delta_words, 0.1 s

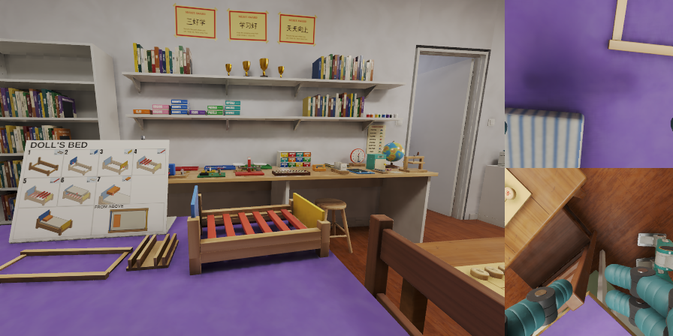R 392 9 -36, 4 100 7, -56 8 -82, 25, tips 0 -22 145, 12 21 146, -12 21 147. L -594 187 332, 1 100 1, 100 -1 10, 126, tips 0 75 146, 12 -74 146, -12 -74 147. Base. Head 34 9. Camera 1078, 0 15 99, 100 0 0

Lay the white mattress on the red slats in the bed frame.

R right 0 close 1t500500500i500500500m500500500 L left 30 down 5 near 33 cw 1t500501500i500500500m500501500 B500500500
